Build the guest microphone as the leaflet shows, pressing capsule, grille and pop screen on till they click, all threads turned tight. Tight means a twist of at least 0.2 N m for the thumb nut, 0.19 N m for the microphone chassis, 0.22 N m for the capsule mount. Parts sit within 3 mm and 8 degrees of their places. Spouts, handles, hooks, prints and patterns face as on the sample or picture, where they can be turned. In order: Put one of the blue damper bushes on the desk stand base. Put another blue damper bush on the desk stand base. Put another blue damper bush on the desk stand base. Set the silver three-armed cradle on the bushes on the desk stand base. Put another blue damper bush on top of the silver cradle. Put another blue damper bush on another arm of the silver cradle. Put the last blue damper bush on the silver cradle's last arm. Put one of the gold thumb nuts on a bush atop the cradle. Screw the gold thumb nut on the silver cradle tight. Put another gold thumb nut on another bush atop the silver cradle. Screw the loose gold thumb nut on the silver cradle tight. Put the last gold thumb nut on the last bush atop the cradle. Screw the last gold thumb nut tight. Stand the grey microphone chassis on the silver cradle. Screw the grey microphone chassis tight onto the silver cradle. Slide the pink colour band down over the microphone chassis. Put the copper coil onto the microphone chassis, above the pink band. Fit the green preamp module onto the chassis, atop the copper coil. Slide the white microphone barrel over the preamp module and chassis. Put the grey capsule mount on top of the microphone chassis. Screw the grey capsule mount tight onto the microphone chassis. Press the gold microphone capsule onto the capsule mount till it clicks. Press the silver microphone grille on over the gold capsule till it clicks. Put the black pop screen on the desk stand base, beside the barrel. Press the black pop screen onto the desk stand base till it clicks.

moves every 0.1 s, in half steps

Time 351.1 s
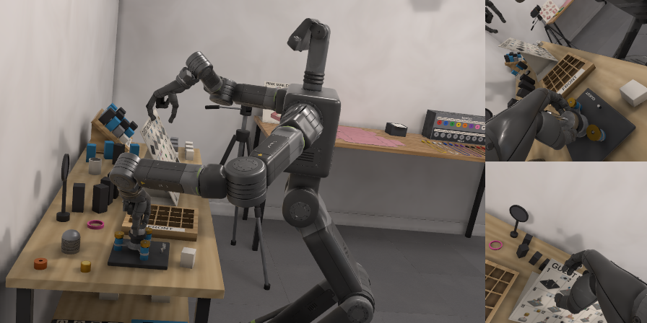C515 R447593691500600501401500511045t515517624i524577625m507577626r490540566l479540559e497574759 L450650586499600500488500401033t516477624i524430625m506430625r490459557l478459551e515592543

L506498504497616499500t499475492r500498499
L506496504497598499500t495475492m501508497
L505496502499576498500
L503496503499544498500t489475492
L504496505497520499500t488476492m501508497
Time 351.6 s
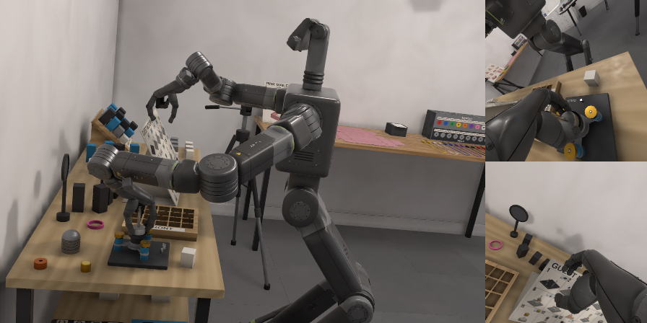C515 R447593691500600501401500511045t515517624i524577625m507577626r490540566l479540559e497574759 L451650586500600501420501441031t524477624i524430625m505431625r490457556l478458551e501596555

L504496505498508501500t485476492
hold
hold
L501494508t488479494i499506498
L501492508t495492498i500502499m500504499
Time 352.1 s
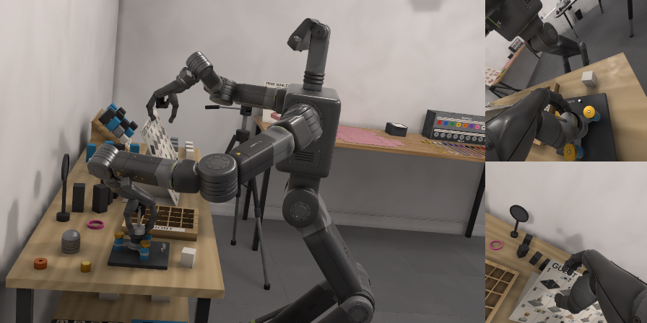C515 R447593691500600501401500511045t515517624i524577625m507577626r490540566l479540559e497574759 L451650586500600501417501444030t522477624i524432625m506430625r490457556l478458551e501596555

L501492508498502501500t501500500i500499500m500499500
L499490509498500501500t500501500i500499500
L498478516498490501500t499501500i500498500m500498500
L496468526498478501500t498501500i500498500m500497500e500490496
L488472555498464501500t497501499i500495500m500495500e496494502
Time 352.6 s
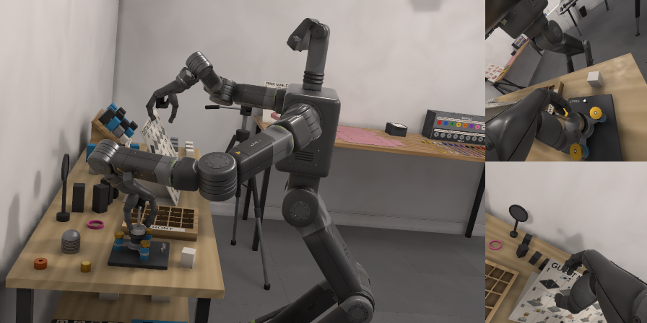C515 R447593691500600500401500511045t515517624i524577625m507577626r490540566l479540559e497574759 L450646589500600501421500439038t524482624i524429625m506428625r490457556l478458551e500595555

L479488583498452501500t494507499i500489500m500490500r500501502l501502503e490506513
L469504602500446500500t494513500i500485500m500486500r500502506l501502506e484518524
L461514603500446500500t495516500i500483500m500483500r500501504
L445520597500444500500t497517500i500484500m500483500r500503504l500500502
L431522583501444502500t498515500i499489501m500486500r500502504l500500502
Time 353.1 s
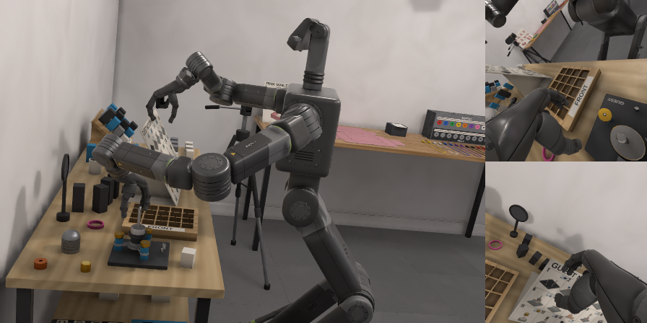C515 R447593691500600500401500511045t515517624i524577625m507577626r490540566l479540559e497573759 L442647610500600500451500413072t517496624i524410625m506409625r490459561l479460556e496598562

L415522566501444502500i499493501
L404522551499444503500i500495500l500501502
L400522540498444501500r500499501l500500502
L407524533499448503500r500499501
L433530522499456503500r500499501
